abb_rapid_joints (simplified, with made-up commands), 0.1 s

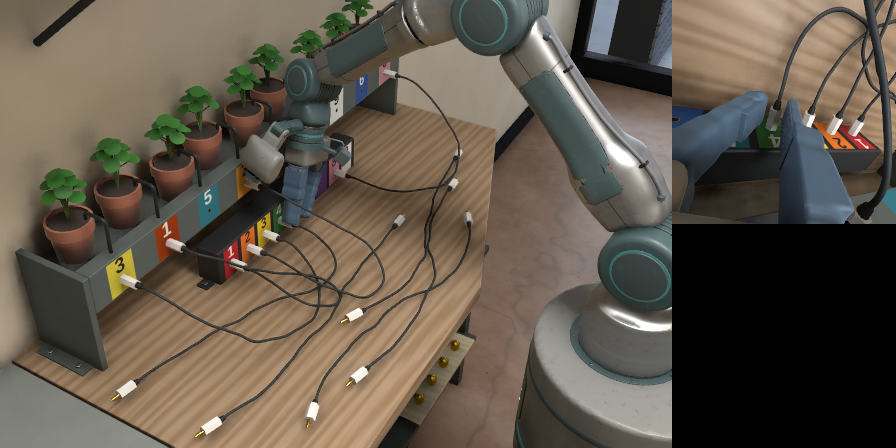R joints 7 38 90 22 56 -19, 632 7 48, 1 31 -95, 1 95 31, 20. Torso joints 60. Base. Camera -9 1009 886, 39 -71 -58, -87 -49 1
MoveAbsJ [6.6,37.6,89.9,21.8,55.9,-18.9], v10, fine, tool0;
g_MoveTo 20.1;
Set_torso [60.2];
Set_base [0.0,0.0,0.0];

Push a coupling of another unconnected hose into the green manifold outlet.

MoveAbsJ [7.9,33.2,95.3,22.4,53.1,-11.9], v300, fine, tool0;
Set_base [-0.1,0.0,0.0];
